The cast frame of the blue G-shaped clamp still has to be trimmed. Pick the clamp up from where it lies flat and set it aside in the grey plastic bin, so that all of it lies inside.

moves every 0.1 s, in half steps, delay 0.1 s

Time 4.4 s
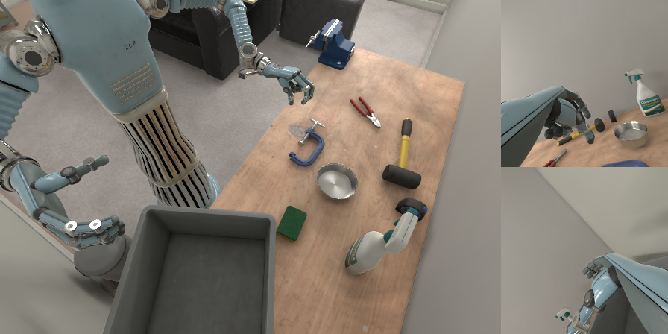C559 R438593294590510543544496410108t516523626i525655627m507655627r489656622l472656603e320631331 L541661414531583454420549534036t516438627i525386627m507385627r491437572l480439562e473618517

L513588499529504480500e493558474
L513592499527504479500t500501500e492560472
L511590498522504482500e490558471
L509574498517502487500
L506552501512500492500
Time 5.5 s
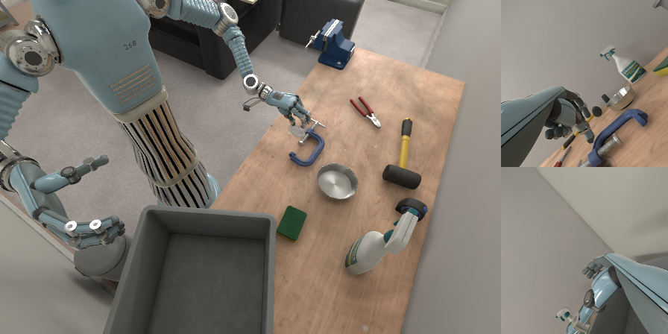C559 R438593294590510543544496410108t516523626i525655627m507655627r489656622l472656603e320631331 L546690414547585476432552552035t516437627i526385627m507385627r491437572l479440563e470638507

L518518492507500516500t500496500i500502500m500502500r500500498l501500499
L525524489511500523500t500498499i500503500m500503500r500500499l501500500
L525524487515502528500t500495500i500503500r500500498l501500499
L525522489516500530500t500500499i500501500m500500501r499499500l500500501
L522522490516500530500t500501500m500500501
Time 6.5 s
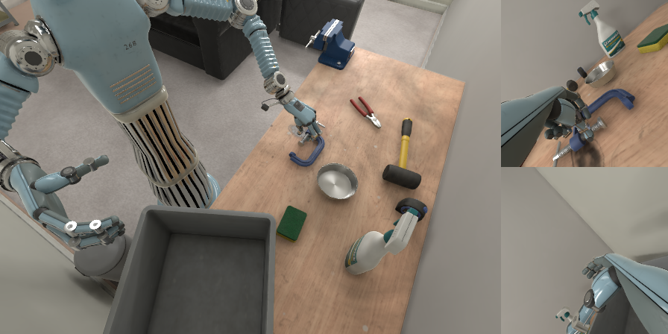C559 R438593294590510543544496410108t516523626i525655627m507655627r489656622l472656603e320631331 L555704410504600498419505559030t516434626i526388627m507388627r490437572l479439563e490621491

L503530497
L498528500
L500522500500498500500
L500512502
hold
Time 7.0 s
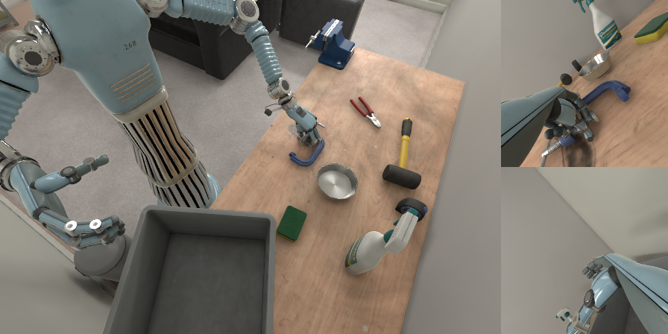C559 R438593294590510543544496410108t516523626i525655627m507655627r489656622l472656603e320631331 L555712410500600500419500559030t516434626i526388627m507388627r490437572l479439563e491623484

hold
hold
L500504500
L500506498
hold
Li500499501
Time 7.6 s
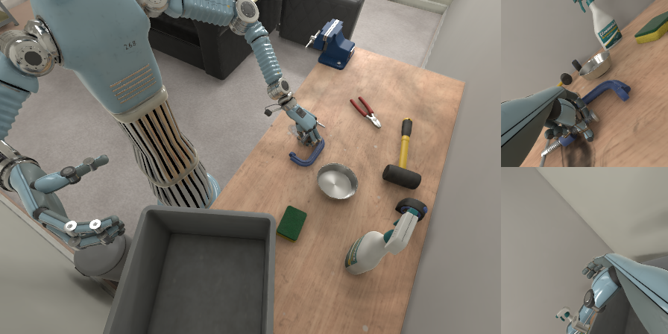C559 R437593294590510543544496410108t516523626i525655627m507655627r489656622l472656603e320631331 L556712410500600500419500558030t516434626i525389627m507388627r490437572l479439563e491623484

hold
L498506502
hold
Lt500497501i500504501m500505500
Lt500495501
Lt500495500
L498508502t500495499i500505500m500505500
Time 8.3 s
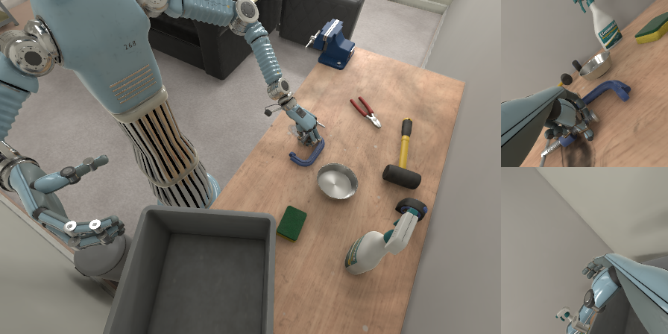C559 R437593294590510543544496410108t516523626i525655627m507655627r489656622l472656603e320631331 L556712410501600500419501558024t516431627i525390627m507392627r490437572l479439563e491624484

Lm500505500
Li500505500m500505500
L498508502t500503501i500505500m500505500
Lm500505501
Lt500503501i500505501m500505501
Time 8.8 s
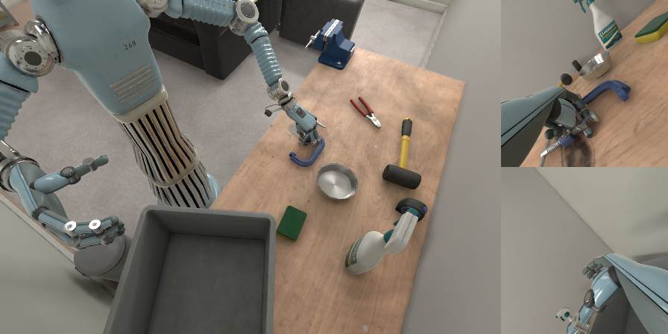C559 R437593294590510543544496410108t516523626i525655627m507655627r489656622l472656603e320631331 L556712410501600499419501558014t516427627i526395627m507399627r490437572l479439563e491624484

Li500504501m500499500
Li500505500m500499499
Li500505500
Lt500498500i500501499m500502499
Lt501492498i499504499m500506499r500500497l501500498
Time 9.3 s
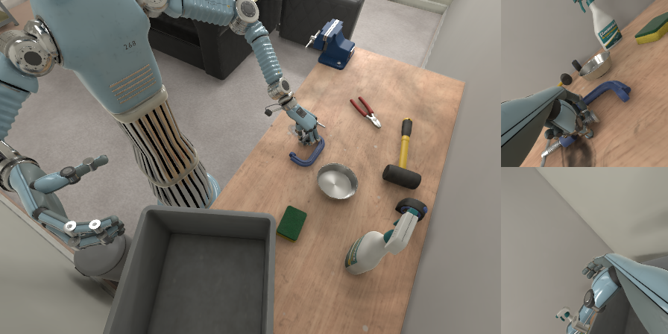C559 R437593294590510543544496410108t516523626i525655627m507655627r489656622l472656603e320631331 L556711410500600500419500559012t516429628i526402628m507400627r490437572l479439563e492623484

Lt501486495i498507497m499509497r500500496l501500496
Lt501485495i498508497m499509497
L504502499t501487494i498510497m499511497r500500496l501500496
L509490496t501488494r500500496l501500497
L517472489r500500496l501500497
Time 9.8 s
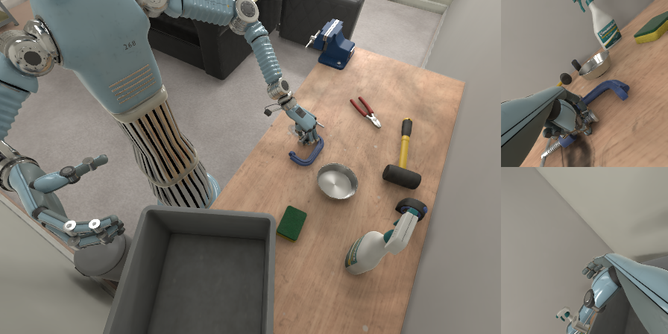C559 R437593294590510543544496410108t516523626i525655627m507655627r489656622l472656603e320631331 L555712410500600500419500559000t516422626i525405626m506405626r491437568l479439558e491623484

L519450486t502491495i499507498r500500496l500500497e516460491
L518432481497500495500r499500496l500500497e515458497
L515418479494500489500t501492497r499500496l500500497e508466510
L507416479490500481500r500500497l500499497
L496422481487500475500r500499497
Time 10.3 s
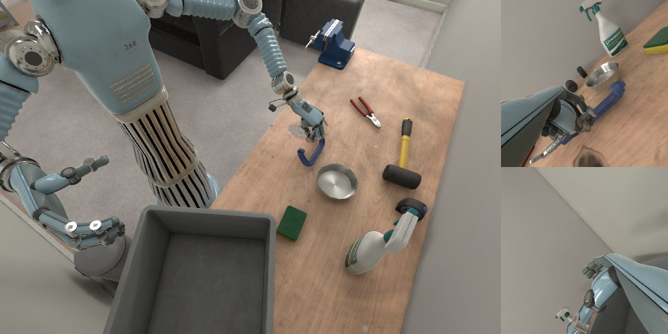C559 R438593294590510543544496410108t516523626i525655627m507655627r489656622l472656603e320631331 L560698406504600498419504558000t516417623i525409626m506410625r490438561l479439553e494615484

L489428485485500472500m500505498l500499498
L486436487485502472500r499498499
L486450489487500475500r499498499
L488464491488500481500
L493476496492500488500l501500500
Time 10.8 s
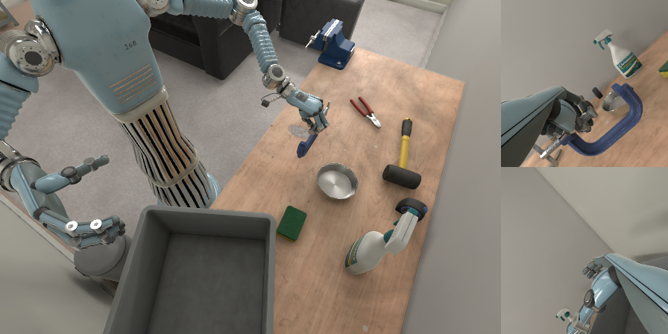C559 R438593294589510544544496410108t516523626i525655627m507655627r489656622l472656603e320631331 L559681401528595487423530557000t516418624i525410626m507410626r490436558l478437551e489619493

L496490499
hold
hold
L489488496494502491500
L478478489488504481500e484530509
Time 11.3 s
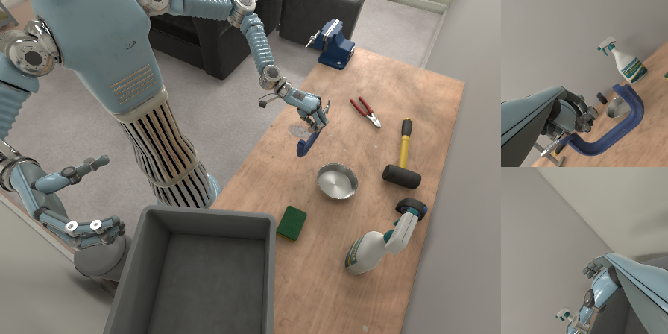C559 R438593294590510543544496410108t516523626i525655627m507655627r489656622l472656603e320631331 L558678400533593484425536555000t516418624i525410626m507410626r490436558l478437551e488621494

L461472479485504476500e478540508
L447466468483506476500e476544505
L432464457487508485500e485528501
L417464449495512497500e499506496
L410468444502512502500e509496488
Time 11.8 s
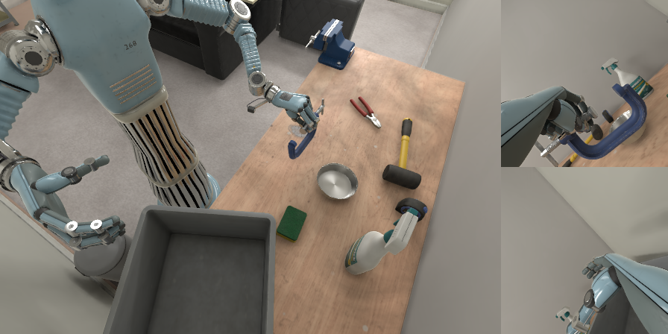C559 R438593294590510543544496410108t516523626i525655627m507655627r489656622l472656603e320631331 L548671393548583471436555553000t516418624i525410626m507410626r490436558l478437551e483630496

L408476443507512508500e515492479
L408482443512514513500e518488471
L408486443517514516500e524484462
L407494445520514521500e527484451
L411506446522514523500e524490444
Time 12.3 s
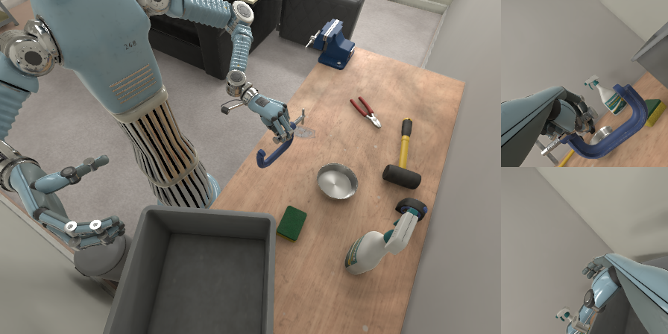C559 R438593294590510543544496410108t516523626i525655627m507655627r489656622l472656603e320631331 L523666377538589473438545564000t516418624i525410626m507410626r490436558l478437551e487628489

L425534451521512525500e516502442
L443564461521512525500e509510447
L470584477519512525500e504510464
R500498502 L492590490518510522500e499508475
L502578498513506517500e497508483
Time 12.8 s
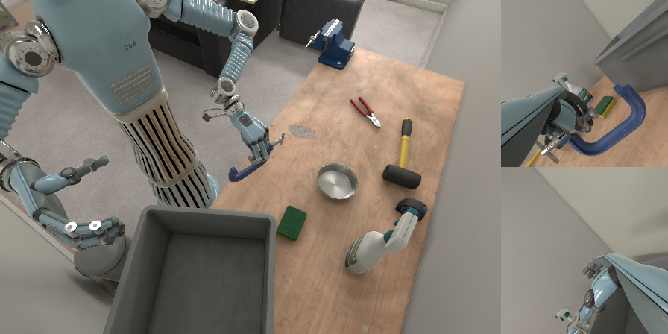C559 R438593294590510543544496410108t516523626i525655627m507655627r489656622l472656603e320631331 L504680366514598490440517578000t516418624i525410626m507410626r490436558l478437551e491630475

L504560499508504512500
L506542493506504509500
L509528486505502507500
L516520481503502505500
L519516477
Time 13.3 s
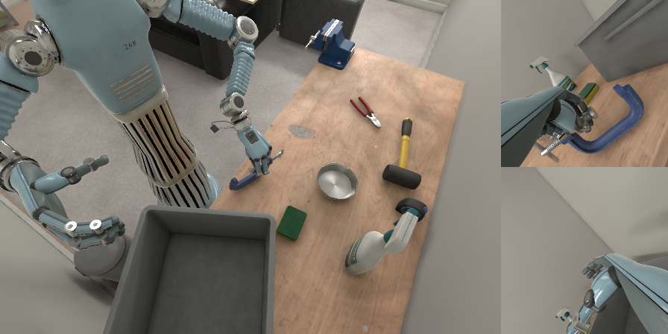C559 R438593294590510543544496410108t516523626i525655627m507655627r489656622l472656603e320631331 L505696364503600498442503581000t516418624i525410626m507410626r490436558l478437551e490632470

L517522477502500502500
L515528479501500504500
L512534482502500502500
L511540488
L508540491
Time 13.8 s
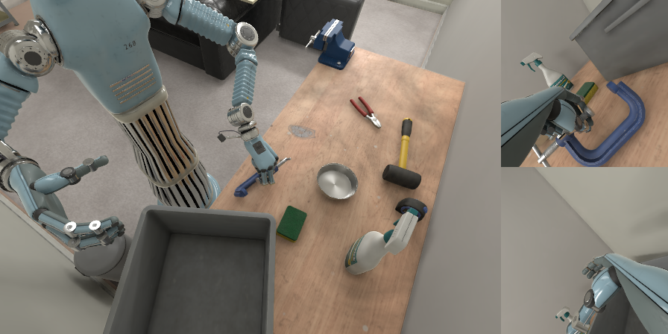C559 R438593294590510543544496410108t516523626i525655627m507655627r489656622l472656603e320631331 L510701357501600500443500582000t516417624i525410626m507410626r490436558l478437551e490633462

L506538493
L505534495
L505530495
L502516498
L500506502t501495498i499503499m499503499r500499497l500499498
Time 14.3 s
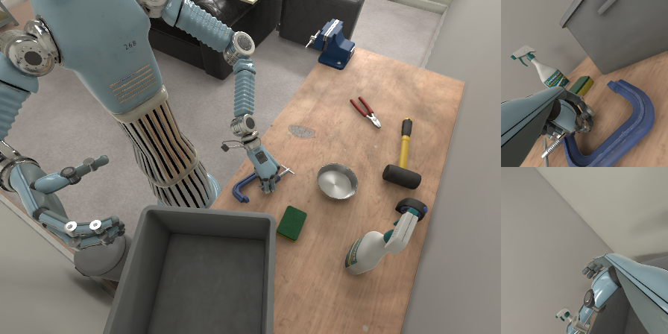C559 R438593294590510543544496410108t516523626i525655627m507655627r489656622l472656603e320631331 L512711354500600500443500582000t516417624i525410626m507410626r490436558l478437551e487638457

Lt501500499i499500500m499500500l500499497
Lt501504501i500498501m500497501r500499497l499499497
Lt500506501i501497501m500496501r500499500l500501500
Lt500503501i501499501m500498501r500501504l502502504
L500498502t500495498i499503499m500503499r500501506l502502505
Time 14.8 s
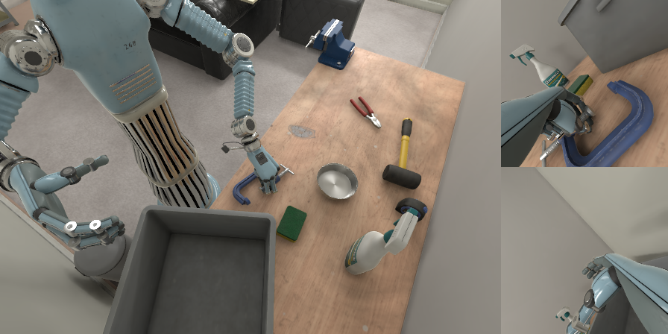C559 R438593294590510543544496410108t516523626i525655627m507655627r489656622l472656603e320631331 L512712355501600500443500582000t517421625i525408627m506408627r490435555l477436548e486639457

Lt501488495i498507497m499507497r500501504
Lt501488496i498508497m500507497r499500500l501500500
hold
Rr499486504l500496503 Lt501493497m500505498r500499498l501499498
Rr499447499l502470515 Lt501492497
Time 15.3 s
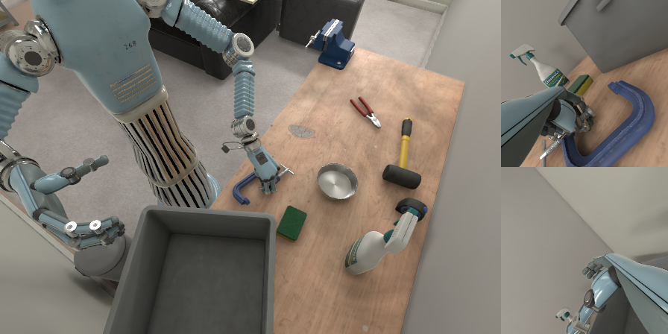C559 R438593294590510543544496410108t516523626i525655627m507655627r489656622l472656603e320631331 L512712355501600500443500582000t517416624i525409627m507410626r490436559l478438552e486639457

Ri501500500r501419473l507425506
Rr501430450l508414470 Lr500500499l500500499
Rr502464458l506443445
Rl501483459 Lt501493496i498506498
Rr501499495l501498485 Lt500494496i498505498m499504498
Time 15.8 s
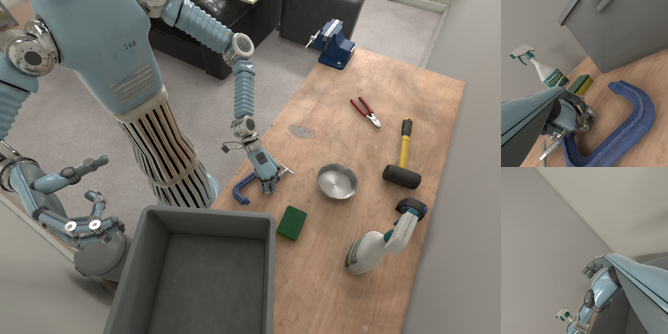C559 R438593294590510543544496410108t516522627i526655627m507655627r489565581l479561582e320631331 L512712355501600500443500582000t517416624i526409627m507410626r490435558l478437551e487639457

Rt500499499r501499497l502500497
Rt500509502i500489500m500489500r501499495l501500496 Lt500495497i499502499m499501499l500500501
Rt500512500i500488500m500488500 L500496500t499511503i502488501m500487502r501500503l500500503
Ri500488500m500488500r500500497 Lt499524505i503473502m500475503r501501510l500500506e506492499
Rt500510499i500488500m500488500 Lt499530505i502468502m500470503r501501508l501501507
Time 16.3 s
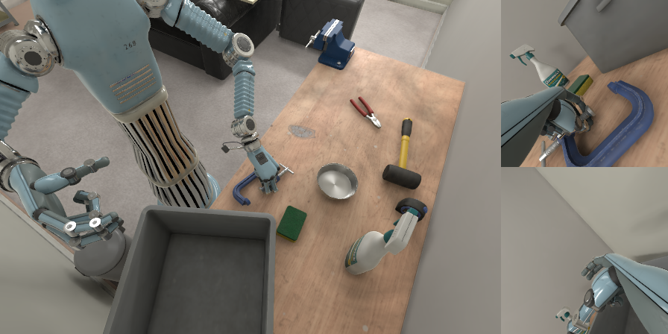C559 R438593294590510543544496410099t516530628i526646627m506646627r491563573l479561564e320631331 L512712355501600500443500582000t516417623i525406627m505407626r491435559l478438552e487639457

Rt500509500i500488500m500488500 Lt500521502i501476500m500479501
Rt500507501i500488500m500488500 Lt500513501i500480498m501484499r500500503l501500503
Ri500488500m500488500 L500492502t500507499i498490497m501492498l500500502
Ri500488500m500488500 L499476504t501503497i498498499r499500503l501500502
Rt500504499i500490500m500489500 L502450502i499504500m500500499r499500503
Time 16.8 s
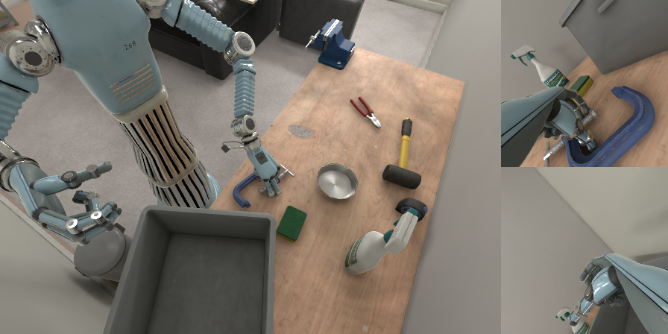C559 R438593294590510543544496410070t516540629i526627627m506627627r491563572l479561563e320631331 L512711354500600500443500582065t515451630i527367627m506372628r492436568l478438560e488638457

Rt500508500i500495500m500495500 L502428502t501499500i500504501l501500501
Rt500511500i500497500m500497500 L506414509t500501500i500503500l501500501
Rt500511500 L512408521500498500500
Rt500511499 L519408535500498498500l501501501e527436538
Rt500500499i500499500m500499500 L527414547499498496500
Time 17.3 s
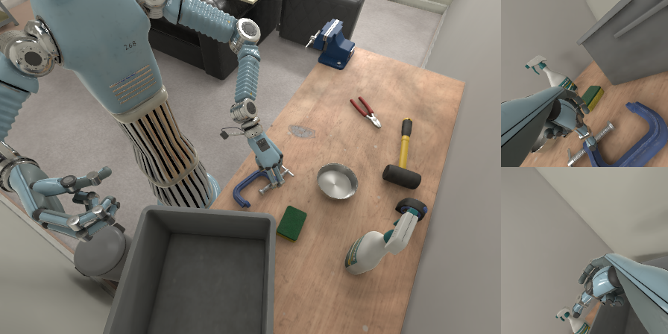C559 R437593294590510543544496410048t516552628i526617627m506617627r491563572l479561563e320631331 L513691357501600500442501582061t516449628i526372627m506372627r491437571l479439562e493627462

Rt500504500i499496499m500496499r500500497l501500497 L535424559497496495500
Rt500501500i500499500m500499500r500500499l501500500 L540436570497494493500
Rt500507500i500497500m500497500r500500498l501500498 L543446577497492493500
Rt500503500i500502501m500502501r499500501l500500501 L543450577496492491500
Ri500502500 L545450577496492489500e489450569
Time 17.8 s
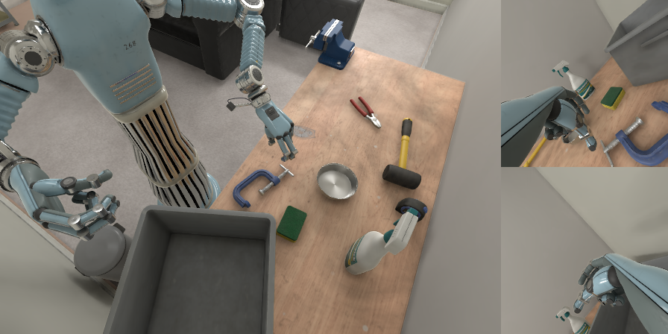C559 R438593294590510544544496410039t516559628i525615627m506615627r491563571l480561562e320631331 L523672373507600497439506579061t516449628i526372627m506372627r491437571l479439562e496613479

L545450577495490487500e486448566
Rl501500501 L543450577493488486500
L541452576493486484500
L543450579491486484500
L543452579492486482500
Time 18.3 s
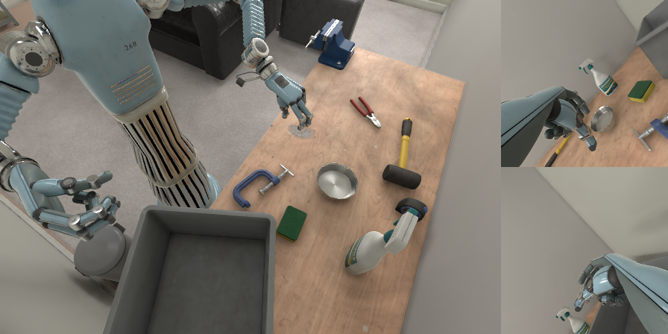C559 R438593294590510544544496410039t516561628i525616627m506616628r490563572l479561563e320631331 L536658394521598493433519571061t516449628i526372627m506372627r491437571l479439562e491601498

L543452577490484481500
L543452577488484481500
L541452576486484479500
L539454574484484478500
L535460565486484481500
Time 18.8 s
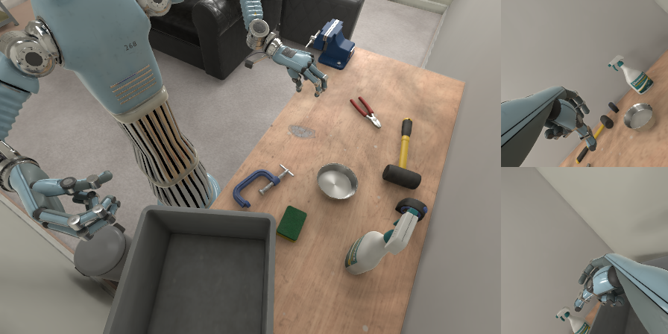C559 R438593294590510544544496410039t516561628i525616627m506616628r490563572l479561563e320631331 L548644415539591486429539558061t516449628i526372627m506372627r491437571l479439562e482589511

L530470553489486485500
L521480535492490490500
L509490516
L501498504498498498500
hold
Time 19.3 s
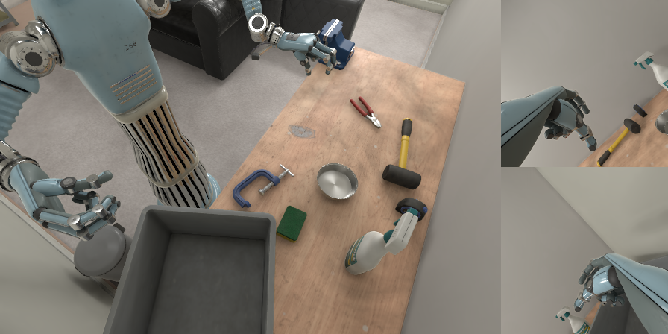C559 R438593294590510543544496410039t516561628i525616627m506616628r490563572l479561563e320631331 L555636427551584482429553547061t516449628i526372627m506372627r491437571l479439562e478583514

hold
hold
R505504503502498500500
R517510508506496501500 L500500500
R530518515508496502500
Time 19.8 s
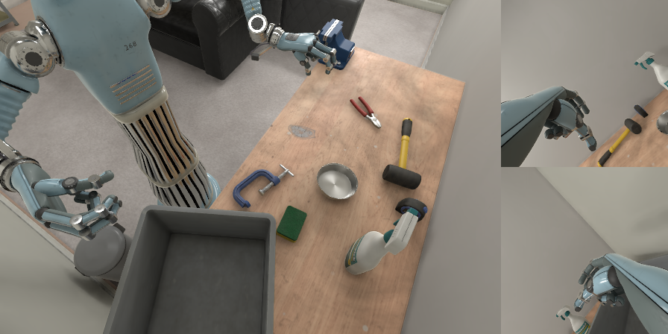C559 R438593295589510544545497411039t516561628i525616627m506616628r490563572l479561563e320631331 L555636427552584482429553546061t516449628i526372627m506372627r491437571l479439562e478583514

R544526522511494504500
R556534533515490505500
R567540543517486508500
R578544556518484510500e557504483 L500500500
R589546570519482514500e568498480
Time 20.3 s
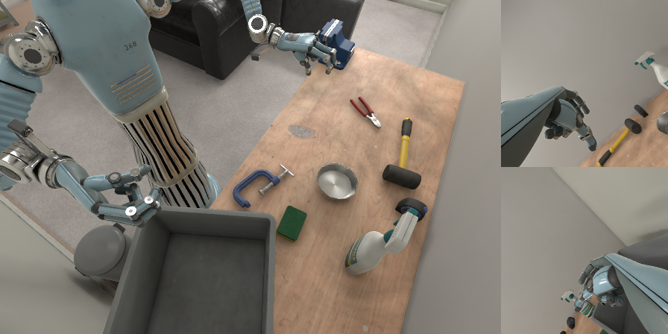C559 R453602304584507554553511416039t516561628i525616627m506616628r490563572l479561563e330634328 L555636427552584482429553546061t516449628i526372627m506372627r491437571l479439562e478583514

R596550586519482516500e580500480
R601554603516480520500e588498482
R601554620513478523500e596488482
R596554633509476526500e603478485
R586560643504476531500e607472488
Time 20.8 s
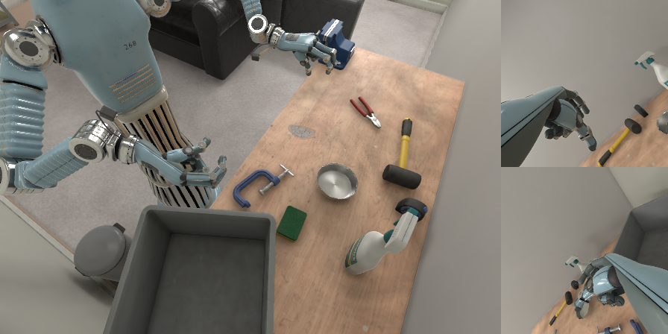C559 R479617332570512570563534431039t516561628i525616627m506616628r490563572l479561563e353634323 L555636427552584483429553546061t516449628i526372627m506372627r491437571l479439562e478583514

R573562648497478534500e612460493
R558566649491480535500e613450500
R543568642483482533500e611442507
R528574627474486533500e609436515
R514574605465490531500e604428522
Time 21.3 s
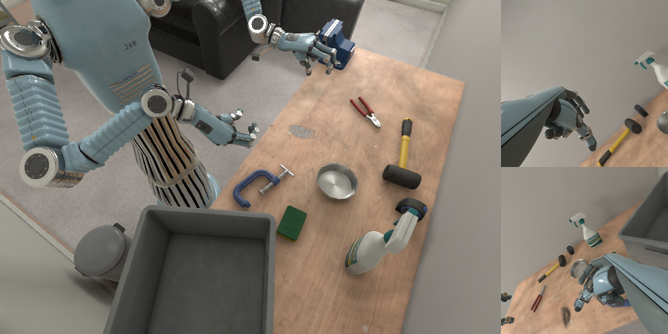C559 R495636372549536579563548439039t516561628i525616627m506616628r490563572l479561563e383623323 L555636427552584483429553546061t516449628i526372627m506372627r491437571l479439562e478583514

R501572580460494526500e596422529
R495566554455496521500e585420532
R491560525449498518500e579422541
R490548500448502511500e570420546
R490534479448504505500e559424547
